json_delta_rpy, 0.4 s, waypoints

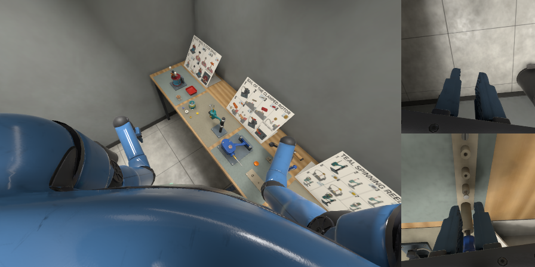R 446 -451 70, -20 -31 -93, 84 -54 0, 19. L 382 496 132, 0 0 -100, -50 86 0, 23. Base. Camera 94 14 936, 47 10 -88, 21 -98 0

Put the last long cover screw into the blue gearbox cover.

{"right": {"position": {"x": -2.3, "y": -4.2, "z": -29.5}, "rotation": {"roll": -0.1, "pitch": 0.0, "yaw": -0.2}}, "left": {"position": {"x": -0.2, "y": 0.1, "z": 0.0}}, "base": {"forward": 0.0, "left": 0.2, "turn_left": 0.0}}
